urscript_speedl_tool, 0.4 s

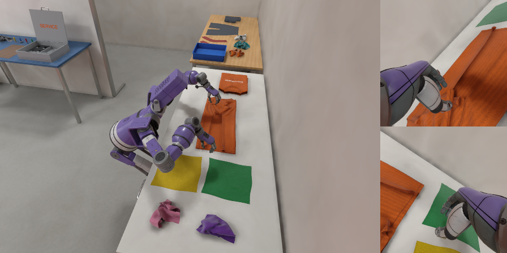R 131 1039 986, 0 100 0, 95 0 -31, 35, tips 15 22 124, 21 72 125, 4 72 125, -12 73 122. L 210 1033 1493, 13 99 -3, -85 13 52, 35, tips 15 -22 124, 21 -71 126, 4 -72 125, -13 -72 122. Base. Camera 1956, 1 66 75, 100 -2 0

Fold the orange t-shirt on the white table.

speedl(in_tool([0.045, -0.036, 0.012, 0.02, -0.01, -0.33]), a=5) # right
rq_move(163) # right
set_thumb([0.000, 0.000, 0.000]) # right
set_index([0.000, 0.000, 0.000]) # right
set_middle([0.000, 0.000, 0.000]) # right
set_ring([0.000, 0.000, 0.000]) # right
speedl(in_tool([0.134, -0.129, 0.013, -0.07, 0.05, 0.36]), a=5) # left
rq_move(162) # left
set_thumb([0.000, 0.000, 0.000]) # left
set_index([0.000, 0.000, 0.000]) # left
set_middle([0.000, 0.000, 0.000]) # left
set_ring([0.000, 0.000, 0.000]) # left
set_base([0.000, 0.000, 0.000])
